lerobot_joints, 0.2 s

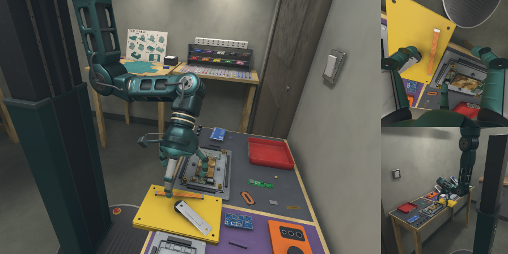R joints 11 -1 102 -38 -95 -101, 360 -120 905, 0 3 -100, 10 99 3, 119, tips 0 -68 152, 58 34 152, -58 34 152. Torso joints 829. Base. Camera 463 -559 1305, -16 86 -48, 98 21 6
{"j1.pos": 11.2, "j2.pos": -1.0, "j3.pos": 102.2, "j4.pos": -38.4, "j5.pos": -95.5, "j6.pos": -101.1, "grip.pos": 80, "thumb_x.pos": 0.0, "thumb_y.pos": -68.2, "thumb_z.pos": 152.3, "index_x.pos": 58.3, "index_y.pos": 33.7, "index_z.pos": 152.4, "middle_x.pos": -58.3, "middle_y.pos": 33.7, "middle_z.pos": 152.4, "t1.pos": 828.5, "forward.pos": 0.0, "left.pos": 0.0, "turn_left.pos": 0.0}

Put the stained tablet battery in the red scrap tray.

{"j1.pos": 7.5, "j2.pos": -4.3, "j3.pos": 105.7, "j4.pos": -37.5, "j5.pos": -92.2, "j6.pos": -105.7, "grip.pos": 69, "thumb_x.pos": 0.0, "thumb_y.pos": -63.2, "thumb_z.pos": 152.3, "index_x.pos": 48.3, "index_y.pos": 27.7, "index_z.pos": 152.4, "middle_x.pos": -47.3, "middle_y.pos": 27.7, "middle_z.pos": 152.4, "t1.pos": 828.5, "forward.pos": 0.1, "left.pos": 0.0, "turn_left.pos": 0.0}
